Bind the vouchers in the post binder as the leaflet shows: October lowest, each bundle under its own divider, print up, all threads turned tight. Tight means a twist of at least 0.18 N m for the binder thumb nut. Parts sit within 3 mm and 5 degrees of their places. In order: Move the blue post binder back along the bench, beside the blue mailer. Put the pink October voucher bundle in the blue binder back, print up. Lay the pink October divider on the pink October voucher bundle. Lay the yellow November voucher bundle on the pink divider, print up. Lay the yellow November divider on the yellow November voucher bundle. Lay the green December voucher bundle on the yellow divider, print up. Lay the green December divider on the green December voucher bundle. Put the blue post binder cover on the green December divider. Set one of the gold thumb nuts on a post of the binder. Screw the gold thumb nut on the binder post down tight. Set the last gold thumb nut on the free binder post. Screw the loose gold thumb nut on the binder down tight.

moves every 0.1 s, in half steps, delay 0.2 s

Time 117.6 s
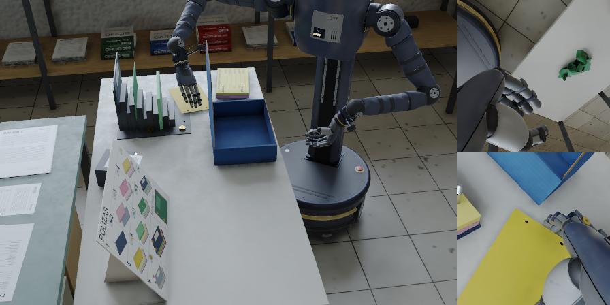C539 R461813725506600501534499406096t515464606i522630607m504631608r487631605l469625583e477731811 L579833677403521509479402502023t515472624i521434625m504434625r488433622l472431609e696794696

hold
Rm500499501
hold
R500502500m501499501
hold
R500504500
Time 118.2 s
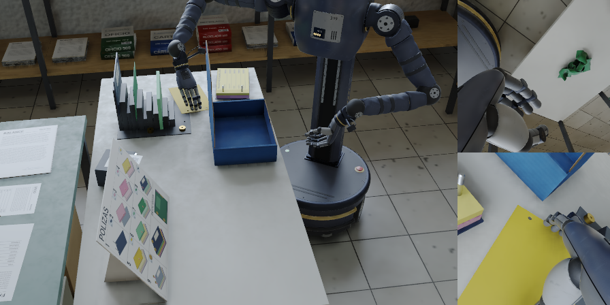C539 R461816725506600501534499406096t515464606i522630607m504631608r487631605l469625583e476732810 L579833677403521509479402502023t515472624i521434625m504434625r488433622l472431609e696794696

hold
R501504502502498499500
R499504511
R496504520
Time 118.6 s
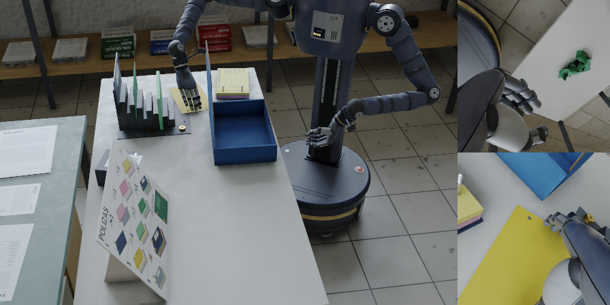C539 R461816725506600501534499406096t515464606i522630607m504631608r487631605l469625583e476732810 L579833677403521509479402502023t515472624i521434625m504434625r488433622l472431609e696794696

R494504527m500497502
R492504530
R492506530m500496503
R492508530502498499500m499495503
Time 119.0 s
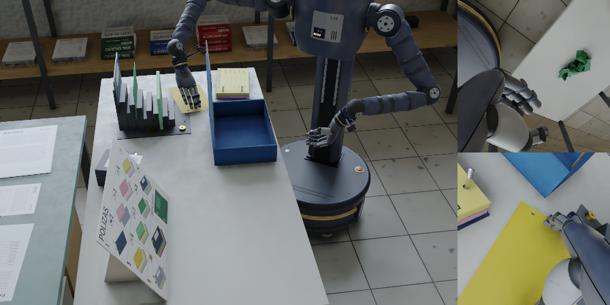C539 R460816730506600501535499406096t515463606i522630607m505633607r487631605l469625583e477730812 L579833677403521509479402502023t515472624i521434625m504434625r488433622l472431609e696794696

R491508532
R490508535504496501500m499494503
R489508539504490501500m500493503
R488506543504486499500m500493504
